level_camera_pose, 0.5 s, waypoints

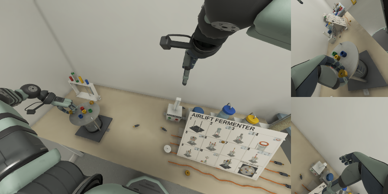R 136 205 302, 0 100 0, 27 0 96, 81, tips 13 -10 103, 18 89 104, 3 90 105, -11 90 102. L -445 520 362, 0 100 0, -98 0 -19, 20, tips 13 -22 104, 20 -53 105, 5 -55 105, -8 -35 48. Base. Camera 718, 0 73 68, 100 0 0
R534551326500600500527500596081t500500500i500500500m500500500r500500500 L389630340500600500402500481020t500500500i500500500m500500500r500500500 B500500500

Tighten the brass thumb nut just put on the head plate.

L389630341499600500437499578005t498493498i499502499m500501499r500500503
